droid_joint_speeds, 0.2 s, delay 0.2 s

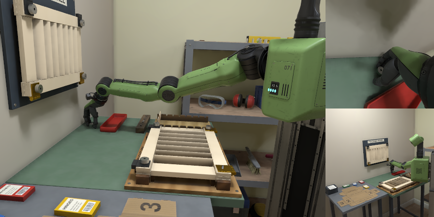R joints 52 42 34 -66 43, 563 -661 3, 0 0 -100, 31 -95 0, 39, tips 15 17 125, 23 68 125, 6 74 125, -10 40 66. Torso joints 622. Base. Camera 775 503 364, -44 -87 -23, -89 44 4

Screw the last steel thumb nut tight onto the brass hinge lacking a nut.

[0.00, 0.00, 0.00, 0.00, 0.00, 0.75, 0.000, 0.016, 0.000, 0.000, -0.015, 0.000, 0.000, -0.015, 0.000, 0.000, 0.000, 0.000, 0.000, 0.000, 0.000, 0.00]
